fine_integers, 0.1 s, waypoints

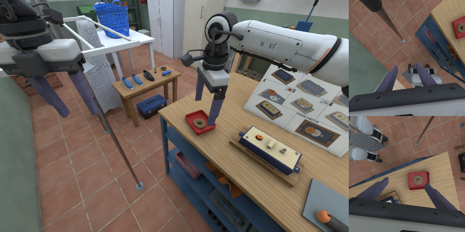R 531 -96 1039, 1 0 -100, 98 21 1, 128. L 410 270 1129, 0 0 -100, 17 -98 0, 64. Camera 151 3 1370, 71 2 -70, 3 -100 0
53067,-9561,103906,19618,24391,146,12787,41006,26961,112913,31261,2720,-70,6397

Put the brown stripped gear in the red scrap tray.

49958,-8985,105606,19746,24468,27,12797,41006,27011,112906,31271,2717,-59,6397
